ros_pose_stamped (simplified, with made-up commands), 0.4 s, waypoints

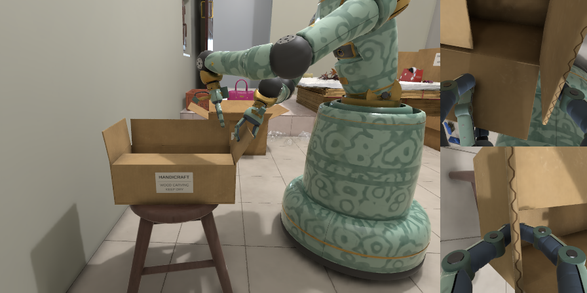R 424 181 422, 47 40 -79, 85 5 53, 0, tips 0 -3 95, 0 5 96. L 477 134 455, -24 19 -95, 7 -98 -21, 51, tips 0 31 96, 0 -31 97. Camera 460 829 613, 3 -95 -31, -100 -4 2
right_pose: {position: {x: 0.4236, y: 0.1813, z: 0.4221}, orientation: {x: 0.608, y: 0.724, z: 0.321, w: 0.053}}
right_gripper: {position: 0.0000}
right_thumb: {thumb_x: 0.0000, thumb_y: -0.0029, thumb_z: 0.0951}
right_index: {index_x: 0.0000, index_y: 0.0052, index_z: 0.0956}
left_pose: {position: {x: 0.4765, y: 0.1338, z: 0.4551}, orientation: {x: -0.987, y: -0.046, z: 0.115, w: 0.100}}
left_gripper: {position: 0.0509}
left_thumb: {thumb_x: 0.0000, thumb_y: 0.0310, thumb_z: 0.0961}
left_index: {index_x: 0.0000, index_y: -0.0308, index_z: 0.0971}

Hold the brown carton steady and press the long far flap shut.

right_pose: {position: {x: 0.4236, y: 0.1812, z: 0.4221}, orientation: {x: 0.608, y: 0.724, z: 0.321, w: 0.053}}
right_thumb: {thumb_x: 0.0000, thumb_y: 0.0129, thumb_z: 0.0840}
right_index: {index_x: 0.0000, index_y: -0.0192, index_z: 0.0780}
left_pose: {position: {x: 0.4726, y: 0.1833, z: 0.4344}, orientation: {x: -0.990, y: -0.042, z: 0.115, w: 0.065}}
left_gripper: {position: 0.0500}
left_thumb: {thumb_x: 0.0000, thumb_y: 0.0299, thumb_z: 0.0971}
left_index: {index_x: 0.0000, index_y: -0.0300, index_z: 0.0967}
